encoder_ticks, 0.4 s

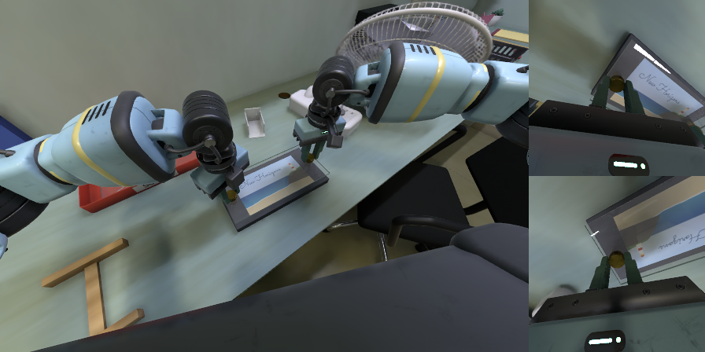R joints 129 44 -99 103 -88 84 -128, 528 -215 815, 1 0 -100, -12 99 0, 26. L joints 115 18 -82 106 -96 97 127, 450 20 815, 0 -1 -100, 65 -76 1, 26. Torso joints 298. Base. Camera 219 -15 1189, 58 -12 -81, -21 -98 0
3520,2547,923,3217,1052,3002,590,26,3361,2251,1113,3250,953,3147,3496,26,298,0,0,2048

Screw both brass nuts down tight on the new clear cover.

3519,2548,924,3215,1052,3003,657,18,3363,2251,1111,3249,955,3147,3425,17,298,0,0,2048
